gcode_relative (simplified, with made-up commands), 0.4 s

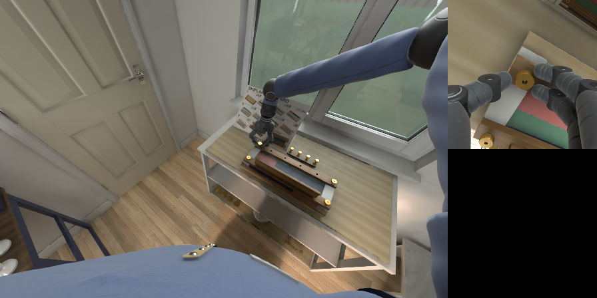R 797 -56 831, 0 0 -100, 2 -100 0, 27, tips 0 -26 177, 15 24 178, -15 24 178. Base. Camera 134 13 1515, 63 15 -76, 23 -97 0

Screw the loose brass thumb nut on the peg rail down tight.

G91 G1 X-2.1 Y-1.5 Z-0.9 A-0.3 B-0.3 C42.0 S15.6
M100 (thumb) 0.0 5.8 0.8
M100 (index) 0.0 -5.9 0.0
M100 (middle) 0.0 -5.5 0.2
